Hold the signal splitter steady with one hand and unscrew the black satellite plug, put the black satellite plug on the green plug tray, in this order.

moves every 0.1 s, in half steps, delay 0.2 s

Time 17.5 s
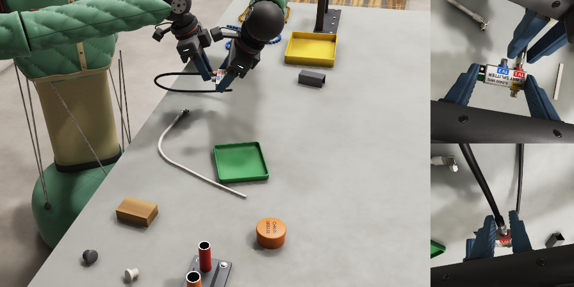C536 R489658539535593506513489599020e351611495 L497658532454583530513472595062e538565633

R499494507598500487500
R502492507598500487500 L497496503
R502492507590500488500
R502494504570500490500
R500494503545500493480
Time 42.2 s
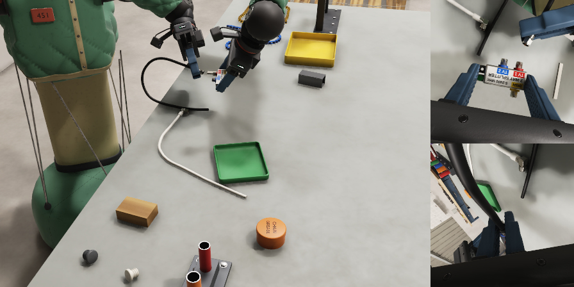C536 R482657538524553419508583556009e377556532 L497658532454583531513472595062e538565633

hold
hold
hold
hold
hold
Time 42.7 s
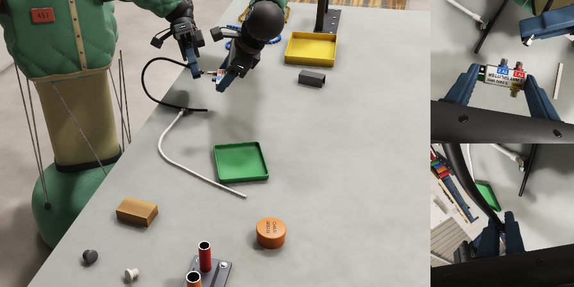C536 R482657538524553419508583556009e377556532 L497658532454583531513472595062e538565633

hold
hold
hold
hold
hold
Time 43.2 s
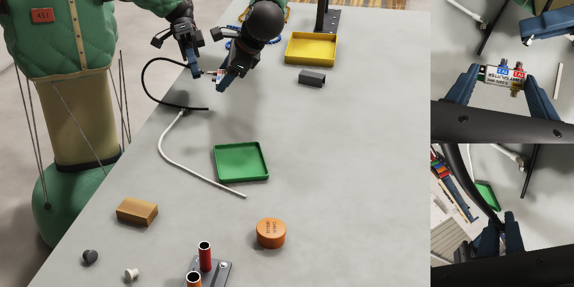C536 R482657538524553419508583556009e377556532 L497658532454583531513472595062e538565633

hold
hold
hold
hold
hold
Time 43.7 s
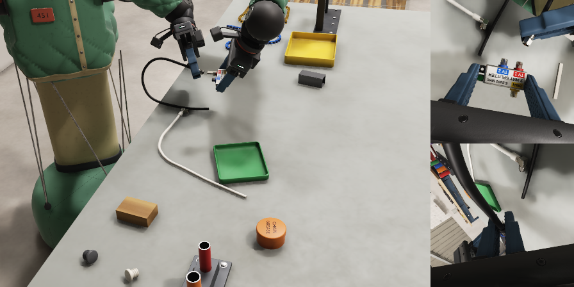C536 R482657538524553419508583556009e377556532 L497658532454583531513472595062e538565633

hold
hold
hold
hold
hold
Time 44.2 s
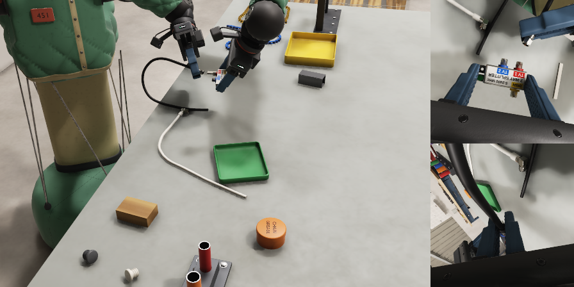C536 R482657538524553419508583556009e377556532 L497658532454583531513472595062e538565633

hold
hold
hold
hold
hold
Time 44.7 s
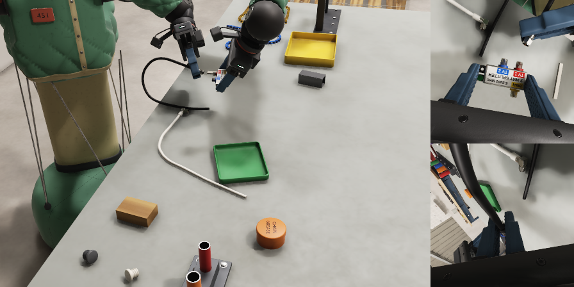C536 R482657538524553419508583556009e377556532 L497658532454583531513472595062e538565633

hold
hold
hold
hold
hold
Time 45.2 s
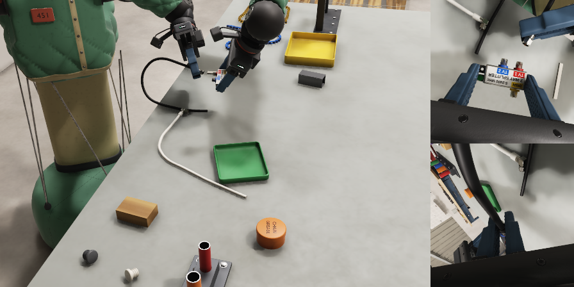C536 R482657538524553419508583556009e377556532 L497658532454583531513472595062e538565633

hold
hold
hold
hold
hold
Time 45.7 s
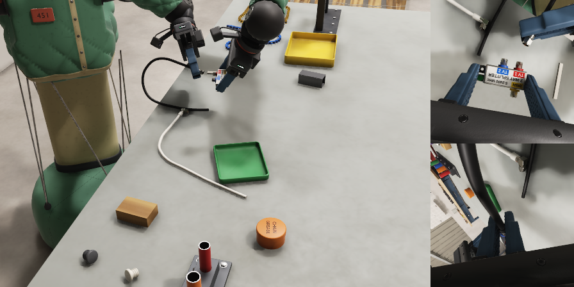C536 R482657538524553419508583556009e377556532 L497658532454583531513472595062e538565633

hold
hold
hold
hold
hold
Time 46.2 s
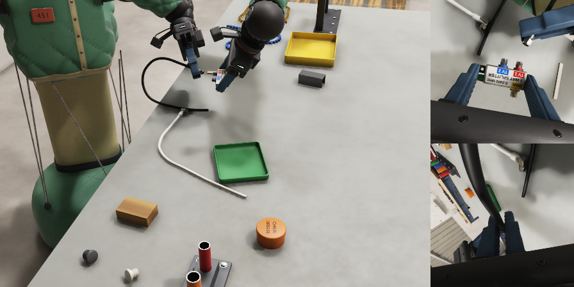C536 R482657538524553419508583556009e377556532 L497658532454583531513472595062e538565633

hold
hold
hold
hold
hold
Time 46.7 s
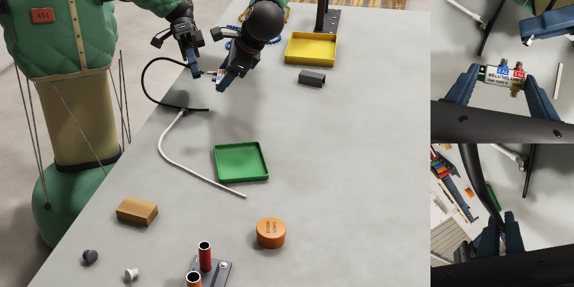C536 R482657538524553419508583556009e377556532 L497658532454583531513472595062e538565633

hold
hold
hold
hold
hold
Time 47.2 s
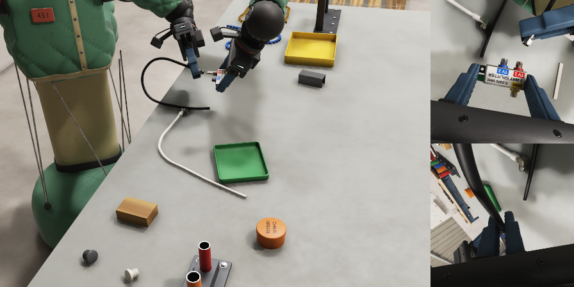C536 R482657538524553419508583556009e377556532 L497658532454583531513472595062e538565633

hold
hold
hold
R497498503514500499500 L518514497492506501500
R499498504531500497500 L539530493483512502500
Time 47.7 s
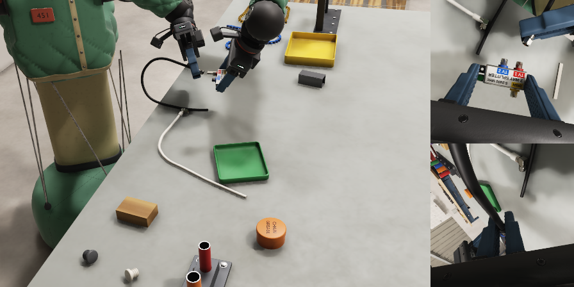C536 R482657538524553419508583556009e377556532 L497658532454583531513472595062e538565633

R498498506546500494500 L550546489475520505500
R498494509553502495500 L549552488468524508500
R499486514560504492500 L540554492469522506500
R500480518564504491500 L529546496475516505500
R499476517566506489500 L514534499487510503500
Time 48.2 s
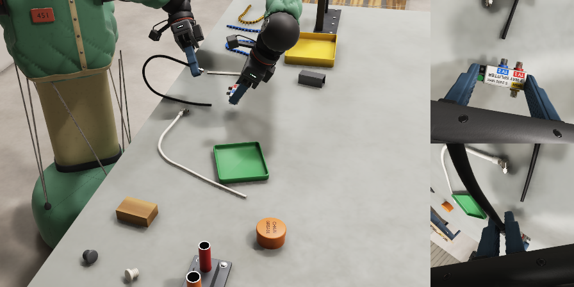C536 R482657539526576440511559580009e367562521 L508668529454586521528491596062e542573635

R497472513563508489500 L506526499
R496464507560512490500 L500520500
R496458505557514487500 L499514502
R496450499554522485500
R495446493551526485500 L497500503500500500523
